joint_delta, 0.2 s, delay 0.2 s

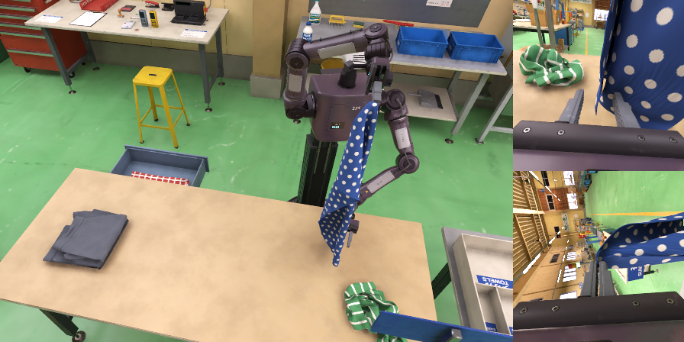R joints 167 9 -111 72 -84 -2 68, 544 -102 1641, 94 -28 -20, -20 6 -98, 2. L joints 42 18 -107 77 56 -28 -127, 548 -56 879, 91 -38 -16, -39 -92 0, 43. Torso joints 797. Base. Camera 1354 -541 2217, -69 8 -72, 10 99 1

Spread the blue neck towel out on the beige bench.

R500500500501500499500502 L500497502495496501504500 B500500500
